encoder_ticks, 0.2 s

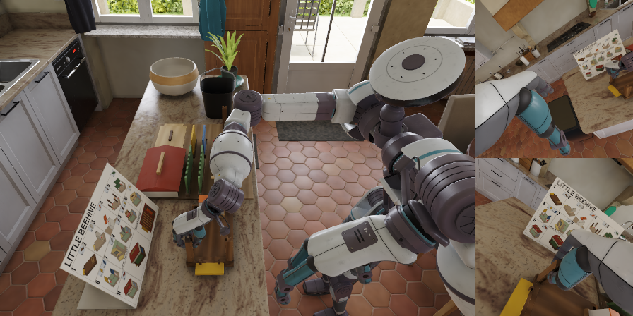R joints 107 10 -94 87 51 -83 88, 777 170 1083, 5 0 -100, 99 -12 5, 5, tips 21 41 153, 24 77 154, 9 56 79. L joints 118 80 -50 101 88 -105 20, 524 543 1492, 0 0 -100, -100 0 0, 119, tips 21 14 152, 30 -130 154, 6 -130 154. Torso joints 520. Base. Camera 712 767 1986, -12 -74 -66, -99 14 2
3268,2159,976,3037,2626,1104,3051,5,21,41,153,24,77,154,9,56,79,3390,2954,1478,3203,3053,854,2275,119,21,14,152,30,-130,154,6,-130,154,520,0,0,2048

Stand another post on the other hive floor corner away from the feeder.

3258,2158,971,3033,2618,1110,3052,0,27,78,137,31,40,138,9,56,78,3392,2951,1478,3199,3052,853,2274,119,21,14,152,30,-130,154,6,-130,154,520,0,0,2048
